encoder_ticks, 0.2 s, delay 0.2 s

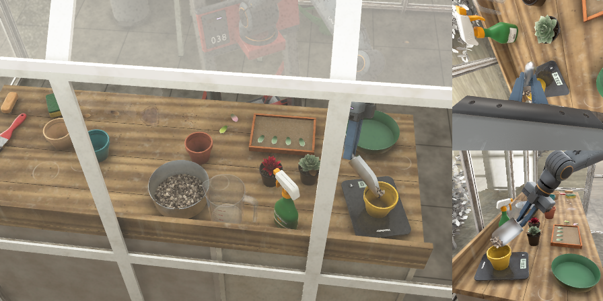R joints -3 30 76 -28 51 -17, 841 -62 183, 43 -34 -84, -42 74 -52, 17. Torso joints 567. Camera 1729 -769 1522, -60 22 -77, 38 92 -4
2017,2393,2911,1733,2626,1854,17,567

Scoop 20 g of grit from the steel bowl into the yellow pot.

2013,2401,2895,1665,2610,1696,0,567
